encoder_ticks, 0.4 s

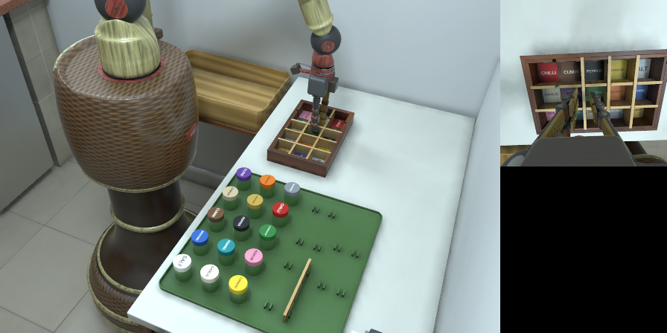R joints -23 28 39 90 0 23 27, 523 209 794, 0 0 -100, -7 -100 0, 24. Torso joints 261. Camera 763 -1010 1702, -26 70 -66, 94 35 0
1787,2371,2487,3071,2047,2306,2353,24,261

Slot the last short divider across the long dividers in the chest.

1831,2316,2475,3106,2048,2340,2234,24,262
